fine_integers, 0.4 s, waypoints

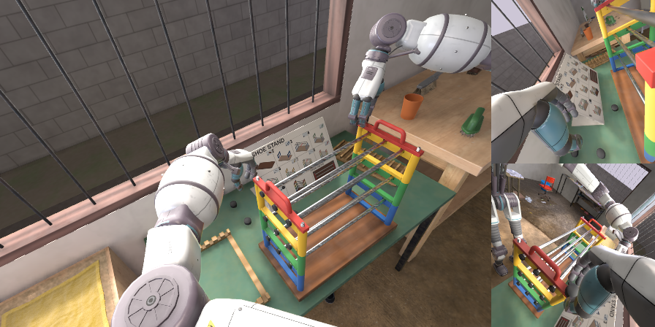R 662 -207 418, 2 -8 -100, -26 96 -8, 37, tips 21 29 153, 33 87 154, 9 87 155. L 801 195 257, 0 0 -100, -43 90 0, 38, tips 21 -28 153, 34 -87 154, 9 -87 154. Base. Camera 211 444 918, 68 -30 -67, -51 -85 -13
66189,-20727,41789,-4103,30984,-1280,3706,2141,2930,15332,3343,8663,15430,946,8688,15463,80138,19496,25657,6986,-30607,35,3833,2134,-2838,15290,3369,-8699,15431,931,-8725,15427,0,0,0

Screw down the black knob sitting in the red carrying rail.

66220,-20781,41764,-4104,30994,-1274,3710,2157,2980,15335,3340,8668,15427,943,8693,15459,80860,21465,9096,7016,-30637,-37,3831,2150,-2826,15289,3372,-8692,15433,934,-8735,15430,-2,8,-1
